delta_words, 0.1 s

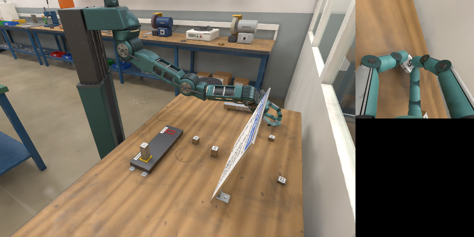R 478 504 757, 85 51 -12, 13 -43 -90, 14, tips 0 -22 152, 2 1 150, -19 11 152. Base. Camera 540, -1 55 84, 100 1 0

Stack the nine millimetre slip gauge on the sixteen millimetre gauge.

R up 26 tipaway 0 close 3t500503499i501500500m503498498 B500500500
